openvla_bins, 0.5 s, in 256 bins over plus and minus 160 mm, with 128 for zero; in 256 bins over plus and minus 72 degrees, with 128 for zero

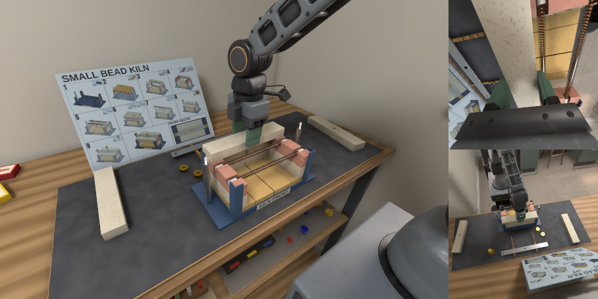R 56 -36 526, 1 82 57, 52 48 -71, 47. Base. Camera 410, -1 -82 -57

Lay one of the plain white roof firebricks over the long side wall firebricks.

128 128 128 128 128 128 169 128 128 128
